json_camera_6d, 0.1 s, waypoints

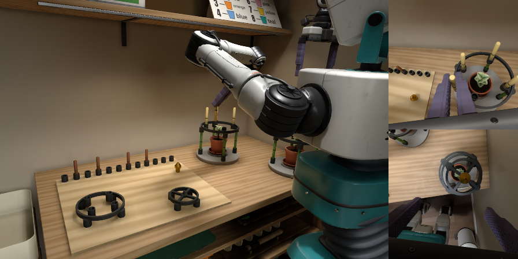R 463 -216 1002, -5 96 28, 96 -4 28, 128. L 96 -114 1117, -50 59 63, 69 -16 71, 11. Base. Camera 483, 5 -96 -28
{"right": {"position": [0.463, -0.216, 1.002], "rotation": [-0.278, -0.283, 0.918, 0.960, -0.035, 0.279], "gripper": 0.128}, "left": {"position": [0.096, -0.114, 1.117], "rotation": [-0.522, -0.789, 0.324, 0.689, -0.165, 0.706], "gripper": 0.011}, "base": [0.000, 0.000, 0.000]}

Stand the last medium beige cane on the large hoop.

{"right": {"position": [0.462, -0.216, 1.002], "rotation": [-0.277, -0.282, 0.918, 0.960, -0.034, 0.279], "gripper": 0.128}, "left": {"position": [0.116, -0.109, 1.130], "rotation": [-0.543, -0.783, 0.303, 0.665, -0.181, 0.725], "gripper": 0.000}, "base": [0.000, 0.000, 0.000]}
